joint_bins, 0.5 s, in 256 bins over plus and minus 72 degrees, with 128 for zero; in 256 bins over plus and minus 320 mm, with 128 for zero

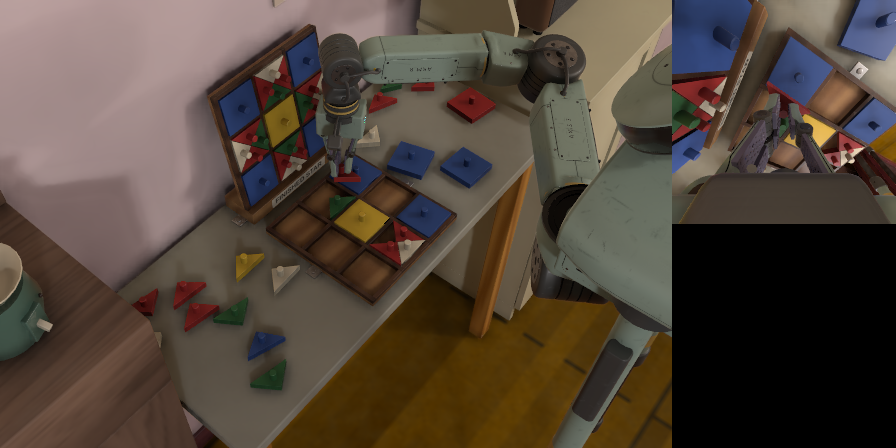R joints 58 101 -81 105 -77 96 -72, 705 -36 83, 0 -1 -100, -86 -51 0, 10. Torso joints 592. Base. Camera 56 736 1133, 41 -48 -77, -77 -64 -1

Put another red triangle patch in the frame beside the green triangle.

125 126 125 131 125 125 124 1 128 128 128 128
